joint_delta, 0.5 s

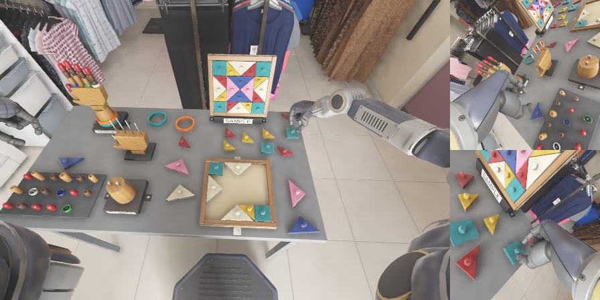R joints 47 79 -102 66 91 -38 -11, 628 -252 50, 0 0 -100, 89 46 0, 14, tips 15 26 125, 16 67 126, 6 44 74, -10 40 66, -21 40 59. L joints 84 71 -48 70 87 -100 -54, 411 528 221, 0 0 -100, -82 58 0, 14, tips 15 -27 124, 15 -68 125, 7 -44 74, -10 -40 66, -21 -39 59. Torso joints 527. Base. Head 2 55. Camera 106 3 618, 57 2 -82, 3 -100 0

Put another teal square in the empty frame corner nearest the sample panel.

R496479497486492511490501t500500500i500499500m500500500r500500500l500500500 L500500500501500500500500t500500500i500500500m500500500r500500500l500500500 B500500500
